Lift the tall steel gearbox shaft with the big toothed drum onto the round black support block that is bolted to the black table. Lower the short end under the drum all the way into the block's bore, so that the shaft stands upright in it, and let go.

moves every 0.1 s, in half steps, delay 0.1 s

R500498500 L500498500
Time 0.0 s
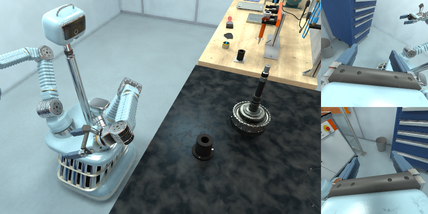C542 R284689465517538409402498481094e311688586 L407682399406535505502489599094e460673475

R500492500 L500492500
R501480502e500482500 L501478502e500482500
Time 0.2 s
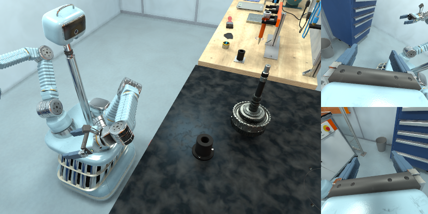C542 R284689465517538409402498481094e311688586 L407682399406535506502489599094e460673474

R501462502e500464500 L499462503e501464502
R499448503e500452500 L501448502e500452500
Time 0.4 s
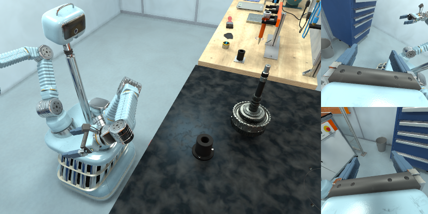C542 R284685465517538409402498481094e312685586 L407678399406535506502489599094e460670475

R498442501e501450497 L500442500e499454498
R500448500e501454497 L500446500e499456498
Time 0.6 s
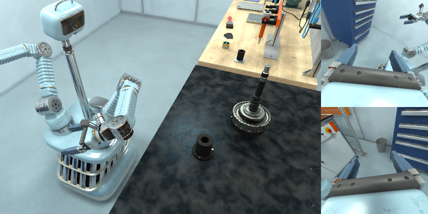C542 R284681465517538409402498481094e312682586 L407674399406535505502489599094e460667475

R500454500e500458500 L498454501e500458500
R501458502e499460503 L498458501e500458500
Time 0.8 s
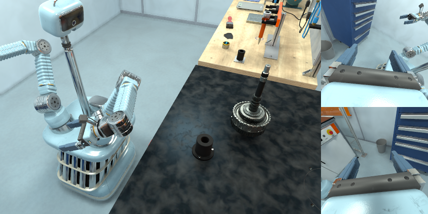C542 R284675465517538409402498481094e312675585 L407668399406535505502489599094e460660474

R499468503e500462504 L501468502e501458502
R498482501e499476503 L501482502e502474504
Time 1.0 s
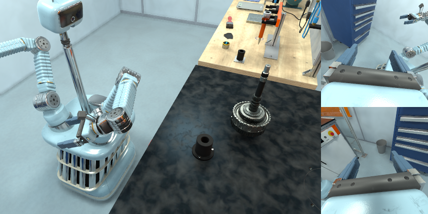C542 R284672465517538409402498481094e312671586 L407664399406535506502489599094e460656474

R500494500
hold
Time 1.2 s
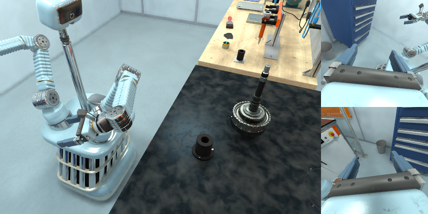C542 R284671465517538409402498481094e311670586 L407664399406535505502489599094e460655475

hold
hold
L512498498500498500500
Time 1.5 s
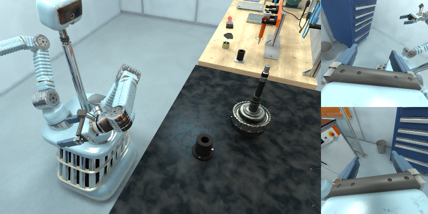C542 R284671465517538409402498481094e312670586 L407664399406535505502489599094e460655475

L529498496500494500500
L552498496498486501500
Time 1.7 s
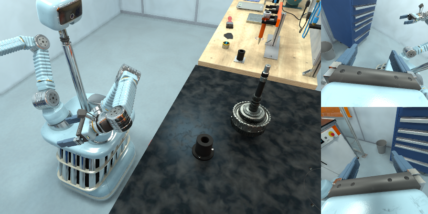C542 R284671465517538409402498481094e312670586 L409664399406535505501489599094e461655475

L570498495497480499500
L589500494497474499500
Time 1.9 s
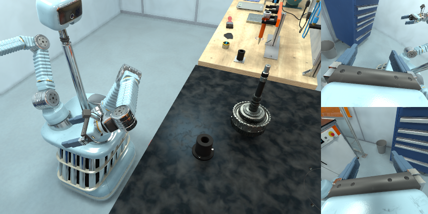C542 R284671465517538409402498481094e312670586 L413664398406534501497489599094e462656476

L601500495497468499500
L605500497497464499500
